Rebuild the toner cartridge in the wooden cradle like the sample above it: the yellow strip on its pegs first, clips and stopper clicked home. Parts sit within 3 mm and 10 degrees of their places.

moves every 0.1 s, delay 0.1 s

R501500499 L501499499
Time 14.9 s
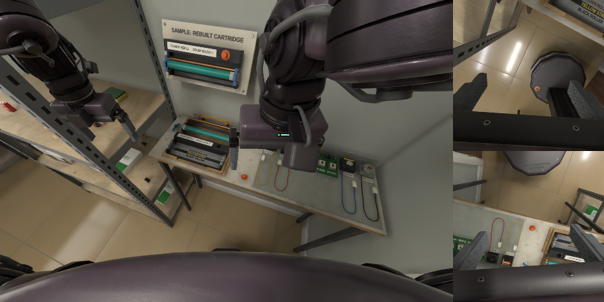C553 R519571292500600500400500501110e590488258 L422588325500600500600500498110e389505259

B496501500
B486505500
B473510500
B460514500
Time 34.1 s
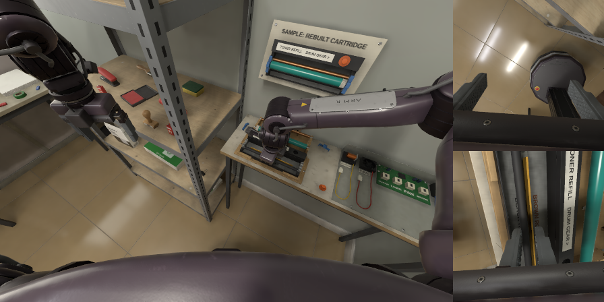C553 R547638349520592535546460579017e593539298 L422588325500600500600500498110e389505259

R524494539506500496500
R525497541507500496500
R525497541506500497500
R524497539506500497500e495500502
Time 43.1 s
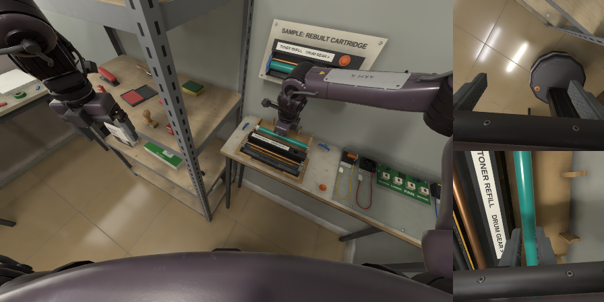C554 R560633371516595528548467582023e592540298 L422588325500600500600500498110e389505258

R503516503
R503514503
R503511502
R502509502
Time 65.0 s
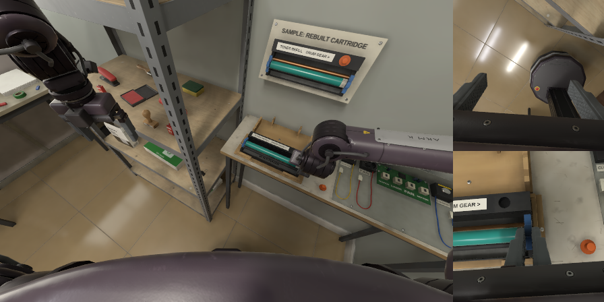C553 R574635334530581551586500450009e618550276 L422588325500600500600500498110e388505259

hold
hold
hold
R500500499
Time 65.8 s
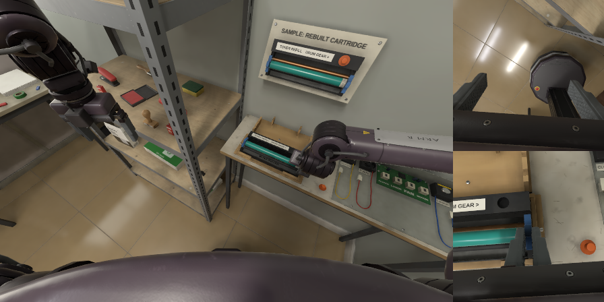C553 R574635334530581551586500450009e618550276 L422588325500600500600500498110e388505259

R499503498
R499505499
R500506499
R500506499
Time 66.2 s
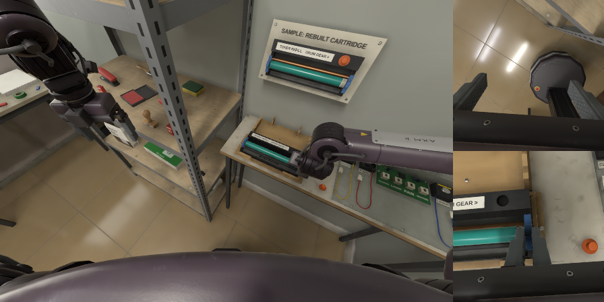C553 R574638334530581550586500450009e618551276 L422588325500600500600500498110e389505259

R500506499
R501506500
R501506500
R502509500
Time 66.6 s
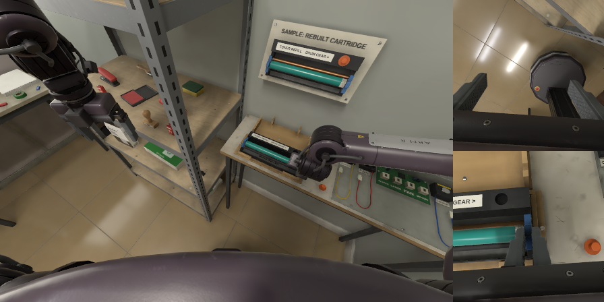C553 R574639335530580551586500450009e618552277 L422588325500600500600500498110e389505259

R502511501e498499503
R502511501e498499503
Re498503500
hold
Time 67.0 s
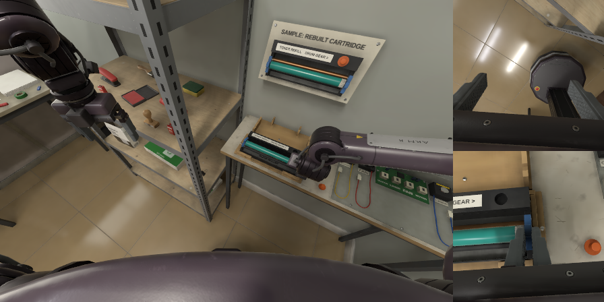C553 R574639335530580552586500450009e618551279 L422588326500600500600500498110e389505261

hold
R501506500
R501502499
R500499499
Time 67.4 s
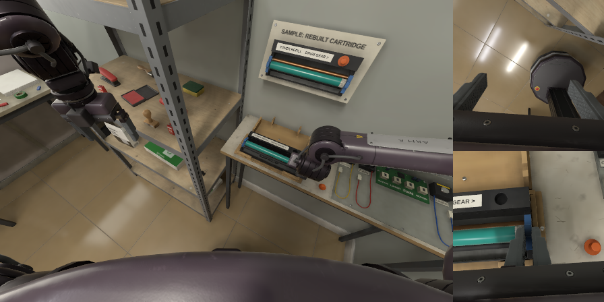C553 R574639334530581551586500450009e618551278 L422588325500600499600500498110e389505260

R500497498
hold
hold
hold
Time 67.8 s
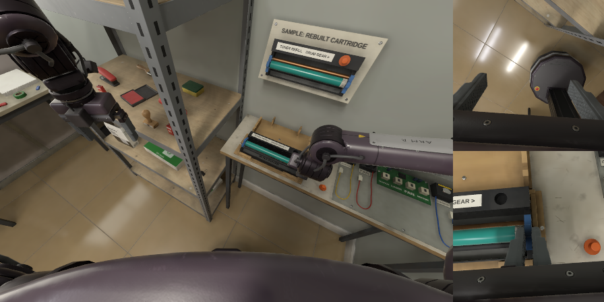C553 R574639334530581550586500450009e618551276 L422588325500600500600500498110e388505258

hold
R500498499500500500516
hold
hold
hold
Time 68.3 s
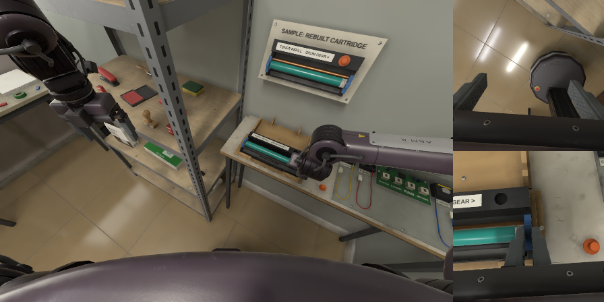C553 R574639334530581550586500450018e618551276 L422588325500600500600500498110e388505258

hold
hold
R500498498
R499489490498498500500
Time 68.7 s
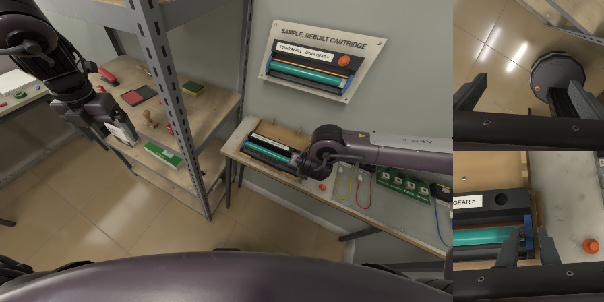C553 R574638334530581550586500450025e618551277 L422588325500600500600500498110e388505259

R502482482495494501500
R514486475489488502500
R527495472483482503500
R533503472482478505500
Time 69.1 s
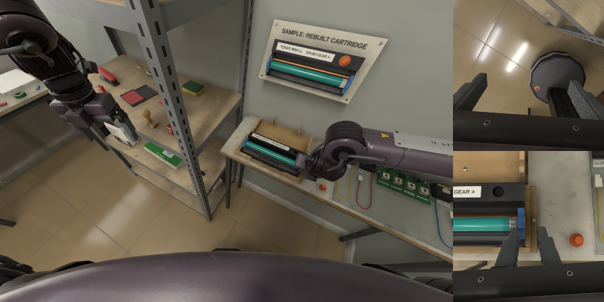C553 R580633324519589540594495466025e627549259 L422588325500600500600500498110e389505259

R533509474483477506500
R528512478486479506500
R522511483489483505500
R512506490493490502500
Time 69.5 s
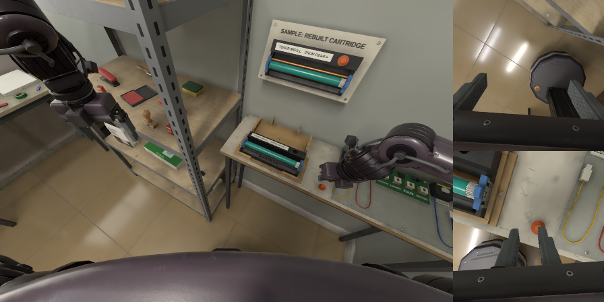C553 R591637315502597525600499494025e630552239 L422588325500600500600500498110e388505259

hold
hold
hold
R500509500
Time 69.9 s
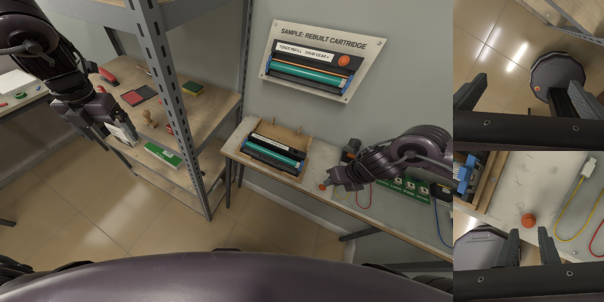C553 R593638314500598521600500500025e631552238 L422588325500600500600500498110e388505259

R500519502
R500522503500501500500
R500520504
R499515502
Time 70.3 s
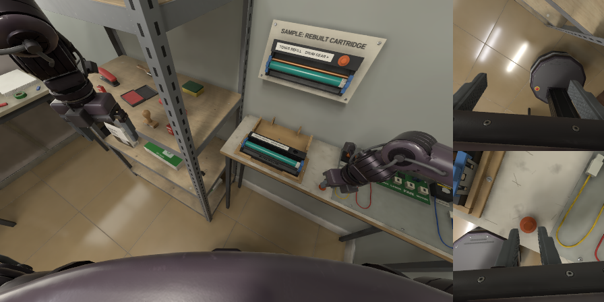C553 R593646315500598521600500499025e630553242 L422588325500600500600500498110e388505259

R499510501
R500504500
hold
hold
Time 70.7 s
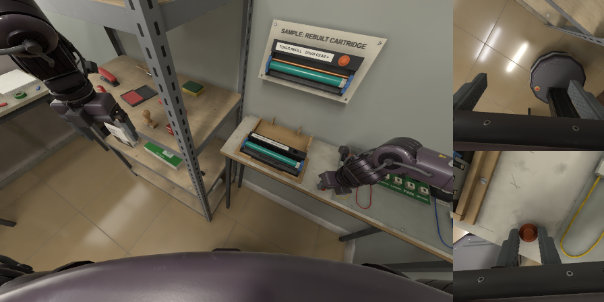C553 R593650316500598521600500499025e630553244 L422588325500600500600500498110e388505259

hold
R500499499500500500475
hold
hold
hold
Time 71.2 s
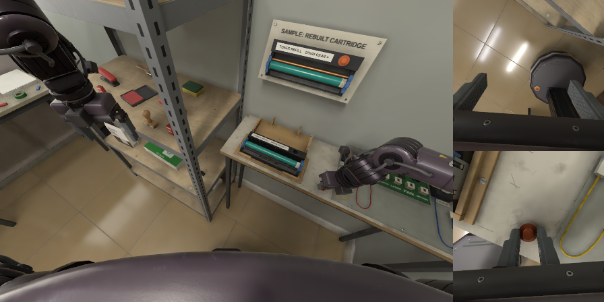C553 R593650316500598521600500499013e630553244 L422588325500600500600500498110e388505259

hold
hold
R499497499
R499484499
R499470500
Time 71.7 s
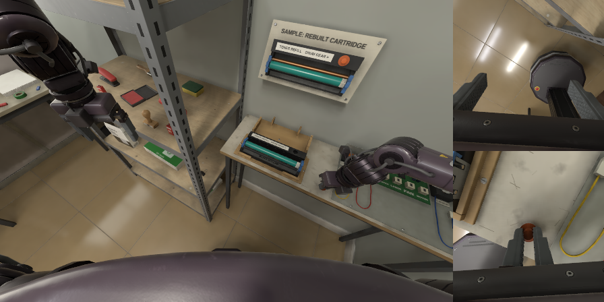C553 R593647316500598521600500499012e630553243 L422588325500600500600500498110e388505259

R499462501
R496462504500502500500
R488473519500509500500
R479487535499515499500e488487555
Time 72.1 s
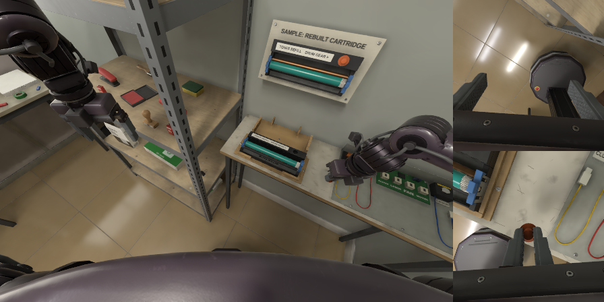C553 R591632320501598522600501493012e630551246 L422588325500600500600500498110e388505260

R474496544499518499500e481484566
R474500546500519500500
R473501543501519500500
R474501540501518500500
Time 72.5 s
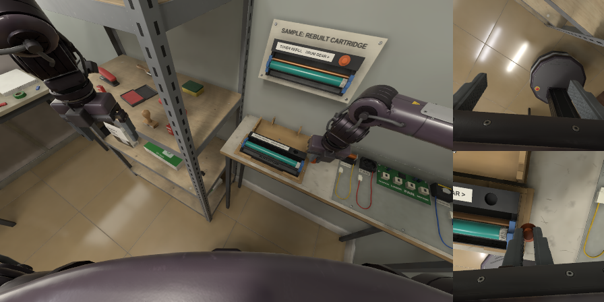C554 R580632340508598519594500465012e620545272 L422588325500600499600500498110e388505258

R480505531501514500500
R487510521501509500500
R494509512501505500500
R497505505501503500500
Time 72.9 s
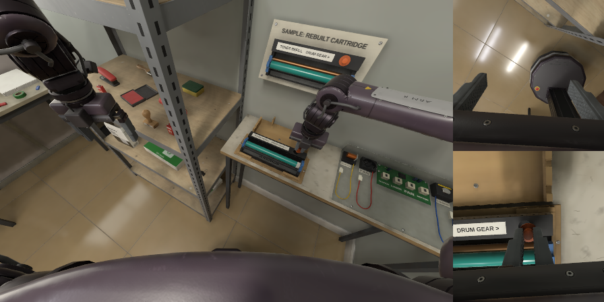C554 R573635351511598518587500451012e612547284 L422588324500600500600500498110e389505258

R499501501
R500499499500500500500
hold
hold
R500502499
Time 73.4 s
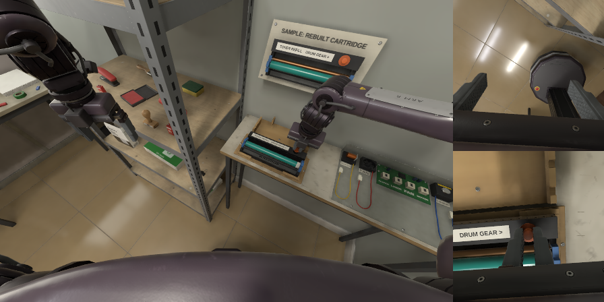C553 R573636351511598518586500449012e611547285 L422588325500600500600500498110e388505258

R500504498
R500505498
R500506498
R500507499
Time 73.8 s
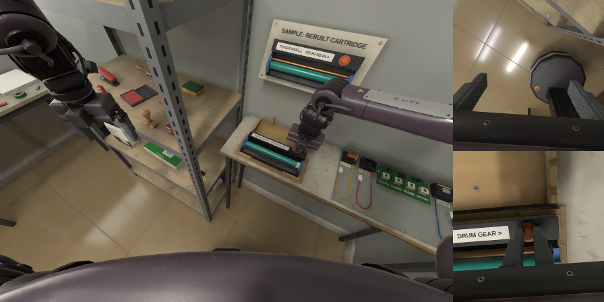C553 R573638351511598518586500450012e611548285 L422588325500600500600500498110e388505258

R500506499
R500506499
R501509499
R501512500
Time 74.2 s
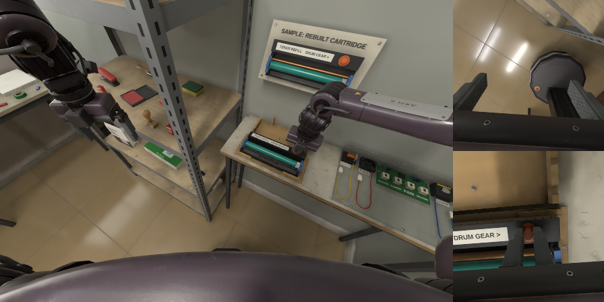C553 R573640352511598519586500449012e611549286 L422588325500600500600500498110e389505259

R501515500
R501515500
hold
hold
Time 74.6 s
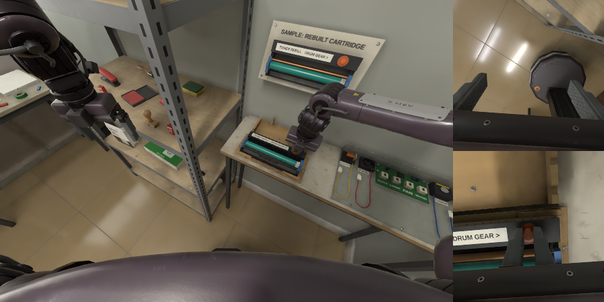C553 R573640353512597519586500449012e610549288 L422588326500600500600500498110e389505261

hold
R501508499
R500503499e499498501
R500499499e499496501
R500497498
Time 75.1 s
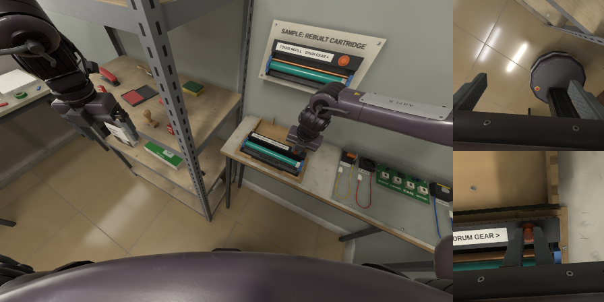C553 R573640352511598518586500449012e610548286 L422588325500600499600500498110e389505259

hold
hold
R499497498500500500510
R499497499500500500509
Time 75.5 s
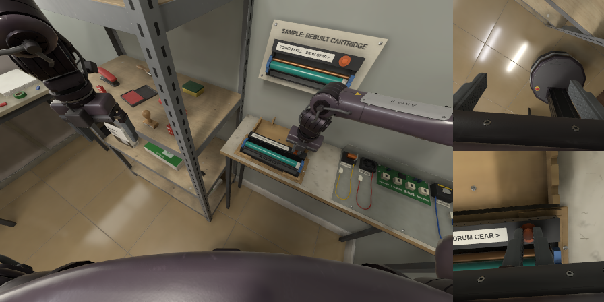C554 R573640351511598518586500449012e610548285 L422588324500600500600500498110e388505258

hold
R500497499
hold
hold
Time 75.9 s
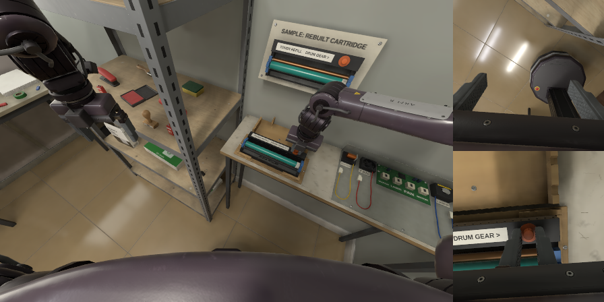C553 R573639351511598518586500449021e610548285 L422588324500600500600500498110e388505258

R500492495
R501477490
R506468481e511485486
R515469469e517477475
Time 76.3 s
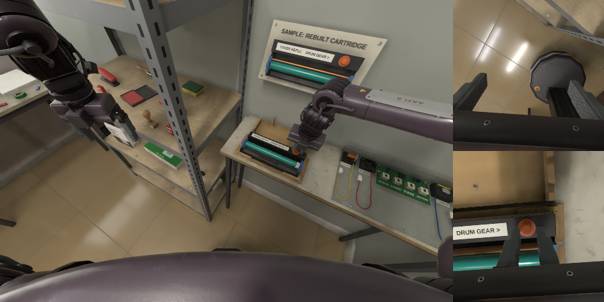C554 R573633348511598518586500449021e614544281 L422588324500600499600500498110e388505258

R519475464e519482470
R518481467e518492470
R513488477
R505495490
